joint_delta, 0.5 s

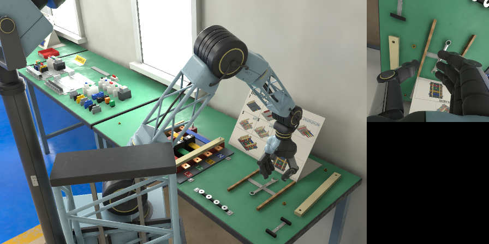R joints 87 33 22 108 -13 42 -106, 283 -581 126, 4 4 -100, 67 74 5, 41, tips 0 -33 176, 30 31 178, 0 31 178, -30 32 178. Torso joints 480. Base. Camera -883 -93 1066, 86 -9 -49, -13 -99 -4

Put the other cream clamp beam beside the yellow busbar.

R509603469339506558499501t500500500i500500500m500500500r500500500 B500500500
